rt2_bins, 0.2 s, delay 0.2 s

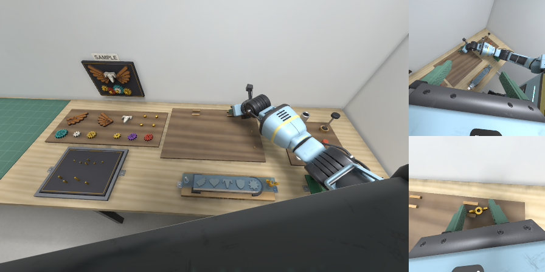R 709 -295 41, 71 6 -71, 8 -100 0, 52. L 401 59 578, 27 -72 -64, -94 -35 0, 110. Base. Head -11 51. Camera 136 -15 596, 62 -12 -78, -20 -98 0

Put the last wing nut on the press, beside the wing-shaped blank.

0 128 128 127 128 128 128 133 128 128 128 128 128 128 0 128 128 128 128 128
